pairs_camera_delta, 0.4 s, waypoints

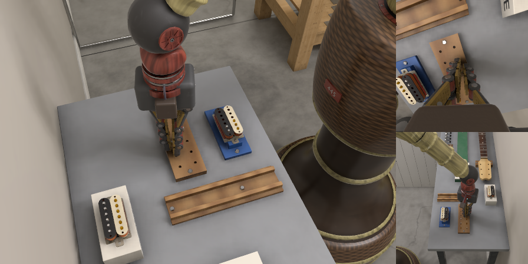R -50 18 750, 1 59 81, -100 5 -3, 4. Camera 644, 0 -60 -80

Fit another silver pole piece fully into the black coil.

position x=+4 y=-19 z=-23 rotation rx=-0.1 ry=+0.0 rz=+0.0 grip=-4
